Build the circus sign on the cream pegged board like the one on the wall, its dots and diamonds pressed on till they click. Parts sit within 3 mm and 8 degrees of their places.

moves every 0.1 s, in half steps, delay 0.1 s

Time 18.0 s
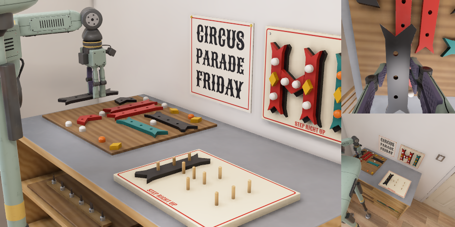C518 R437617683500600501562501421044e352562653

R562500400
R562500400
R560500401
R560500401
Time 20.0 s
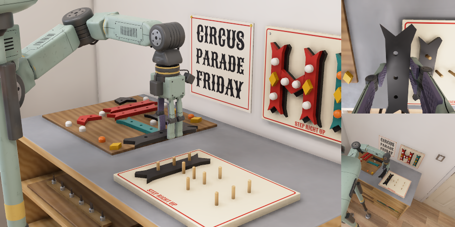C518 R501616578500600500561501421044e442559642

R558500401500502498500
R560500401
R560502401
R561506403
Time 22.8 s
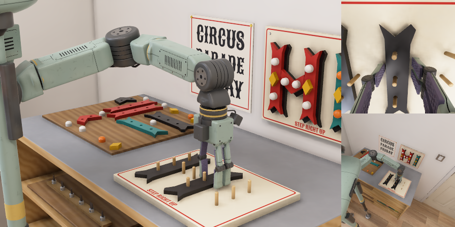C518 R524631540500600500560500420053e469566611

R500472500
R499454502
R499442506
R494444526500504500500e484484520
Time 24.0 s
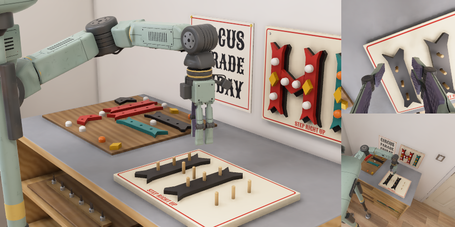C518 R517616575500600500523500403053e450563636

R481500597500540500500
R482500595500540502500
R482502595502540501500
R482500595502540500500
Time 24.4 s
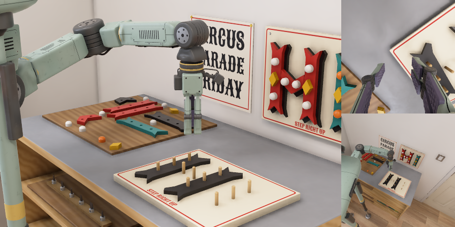C518 R513616595500600500495500400053e439566646

R482500593502540500500
R482500593500540502500
R480500595500542502500
R482500593500540500500
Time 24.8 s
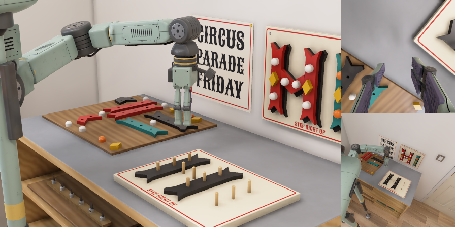C518 R509616614500600500466500406053e428568653

R482500593502540500500
R482502595502540500500e456522523
R480502595500542500500e460522520
R480504595500540500500
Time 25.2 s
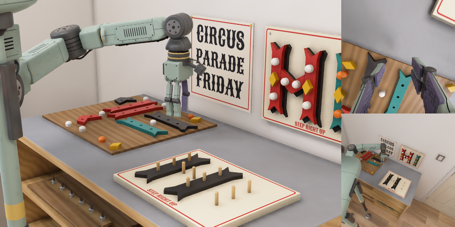C518 R505616633500600500442500419053e419572658

R481508597500540500500
R482516597502536500500
R481526597502530501500
R483534580502520501500
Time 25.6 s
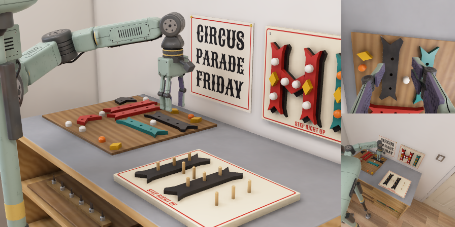C518 R501619653500600500423500436053e412575660

R488540552
R497532521
R499518506
R500506502500500500500
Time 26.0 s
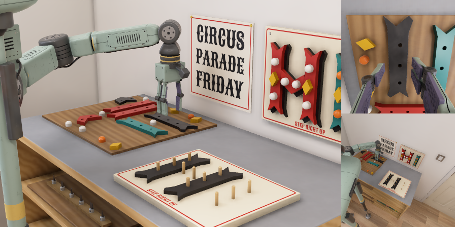C518 R499626661500600500420500439053e410578661

R500500500
hold
R500504498
R501514498
R501524498
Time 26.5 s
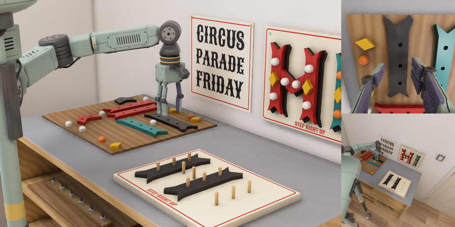C518 R499626660500600500420500440053e410579661

R502532500
R500530500
R500526500
R500516500
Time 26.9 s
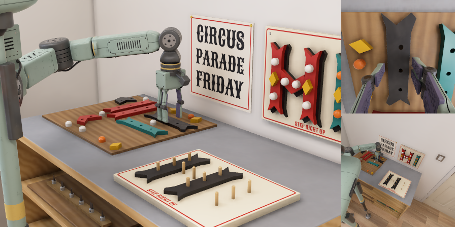C518 R500632660500600500420500439053e410582662

R500508500
hold
hold
R500500500500500500482
hold
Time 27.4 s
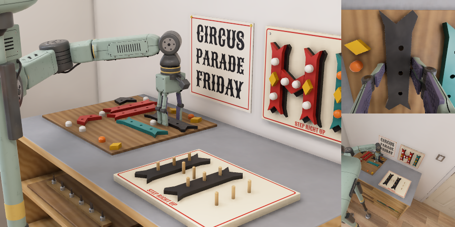C518 R500634660500600500420500439053e410582662

hold
hold
hold
hold
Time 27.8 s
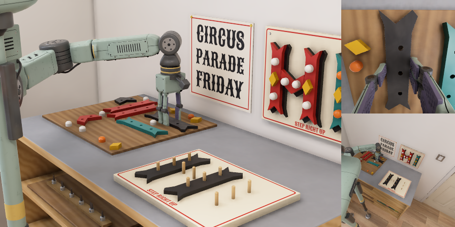C518 R500634660500600500420500439044e410582662

R500490500
R500472500
R502450491
R504432476500502500500
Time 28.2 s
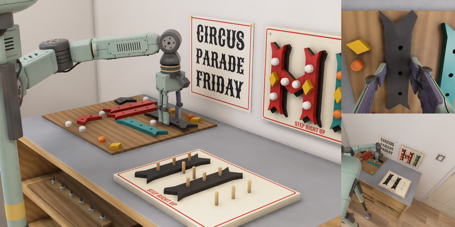C518 R500630660500600500420500439044e410580662

R510432450500508500500
R519442419500520500500e528460487
R525466399500530500500e535460483
R526482389500536500500e539470482
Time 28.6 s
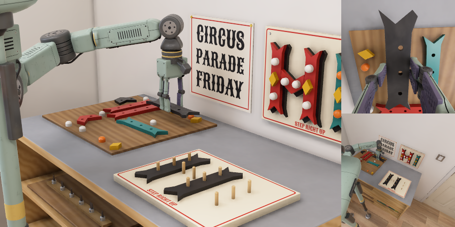C518 R502618648500600500415500447044e415571659

R524494387498538500500e545486481
R526498387498540500500
R526500389500540500500
R526500389500540500500
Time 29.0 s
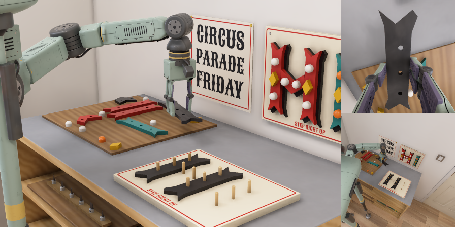C518 R508617625500600500404500472044e425569655

R524500389498538500500
R526500387498540500500
R526500389500540498500
R526498387500540498500
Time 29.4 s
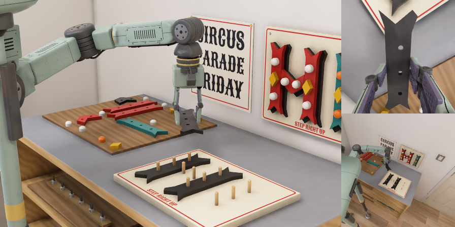C518 R513617602500600500400500500044e439569647

R526498387500540500500
R526500387498540500500
R526500389500538500500
R525500391500538498500
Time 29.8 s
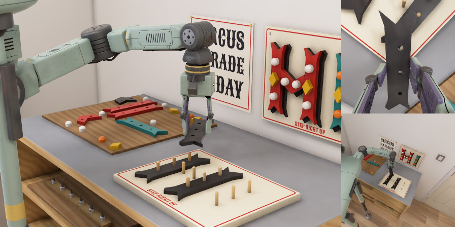C518 R518617579500600500404500528044e453568635

R524500389500540498500
R526500387498540499500
R526500389500540500500
R526500387500540500500
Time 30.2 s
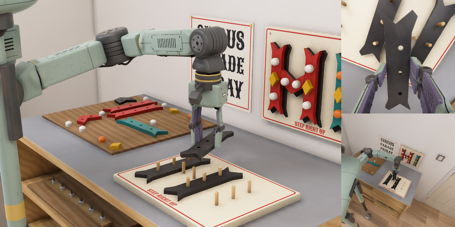C518 R524617556500600500416500554044e465569619

R524500387500538498500
R524502389500536498500
R526504389500532498500
R525508393500522498500
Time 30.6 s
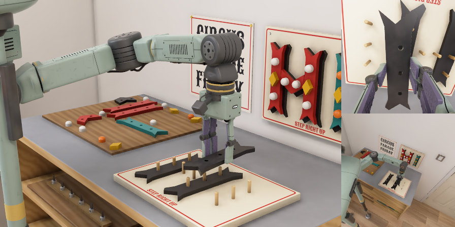C518 R529617533500600501433499575044e474569599

R520512413498512499500
R514516439
R509516471
R503510489500500500500
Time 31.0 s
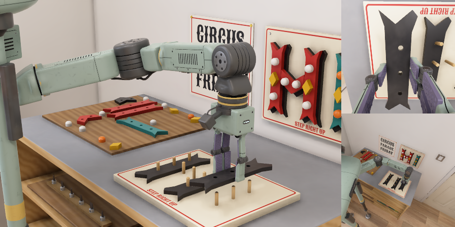C518 R533619517500600500440500580044e477571586

hold
hold
R499506502
R499514502
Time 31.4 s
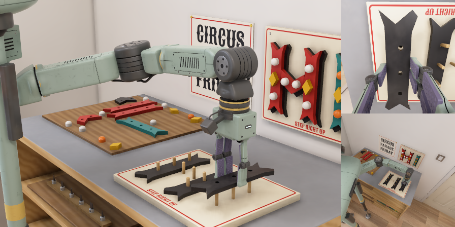C518 R533620516500600500440500580044e477571586

R499520502
R500520500
R500526500
R500534500
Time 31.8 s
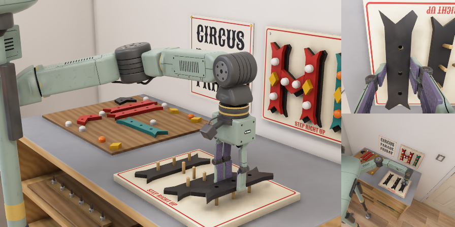C518 R533624516500600500440500580044e477573587

R500536500
R500532500
R500518500
hold
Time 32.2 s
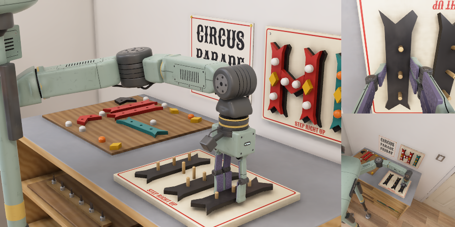C518 R533631516500600500440500580044e478576587

hold
R500500500500500500527
hold
hold
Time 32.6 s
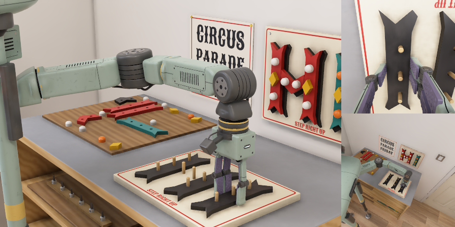C518 R533631516500600500440500580048e478576587

hold
hold
hold
R500496500
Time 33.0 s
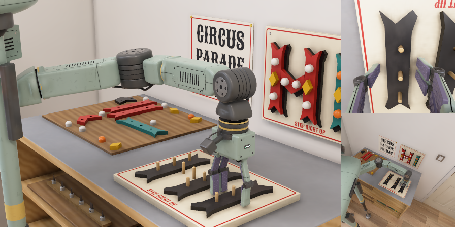C518 R533631516500600500440500580071e478576587

R500482500
R500464500
R499448502
R495444514
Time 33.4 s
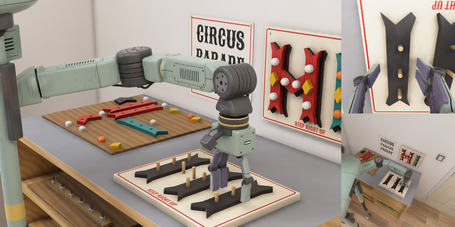C518 R533627516500600500440500580071e477573587

R484452543500498500500
R473464575500492500500
R465478599500482500500
R462488606500472500500e466498605
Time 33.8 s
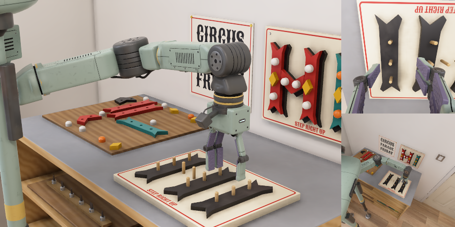C518 R529618527501600500437500578071e473569600

R461496610500460502500
R461500610500452502500
R459502611500448502500
R459500609500448502500
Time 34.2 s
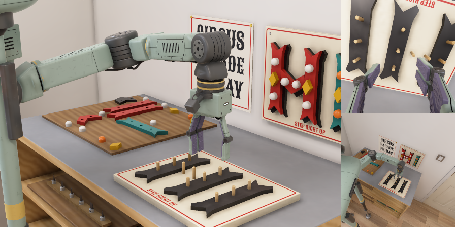C518 R521617549501600500418501557071e464569621

R459500611500448502500
R461500608500448502500
R461500608500448502500
R461500610500448500500
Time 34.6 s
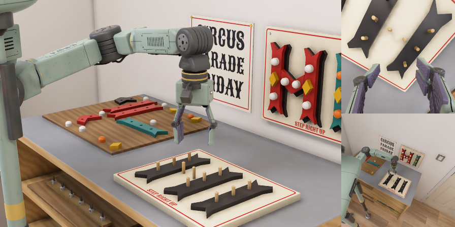C518 R513617571500600500403500523071e449568638

R461500608500448500500
R459500611500446502500
R459500609500448502500
R461502608500448502500
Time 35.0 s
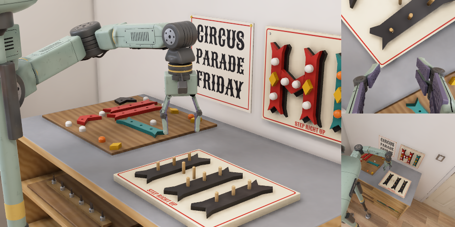C518 R504617593500600500401500486071e432567651

R463502608500448500500
R460500607500448500500
R460500607500450502500
R460500607500450502500e425504522
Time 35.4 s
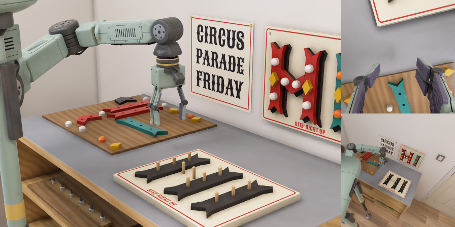C518 R496617615501600499413501451071e414567658

R463500608500448502500e429508519
R461500608500448500500e430504515
R462498606502450500500
R459500611502448501500
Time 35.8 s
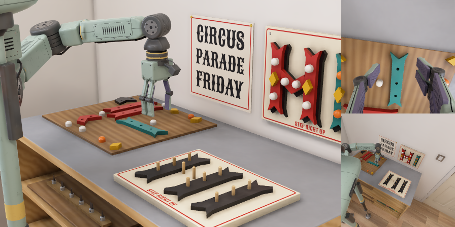C518 R488617637500600499436500423071e400568662

R461500610500448502500
R461502608500448500500
R461500608502448500500
R460500607502450500500
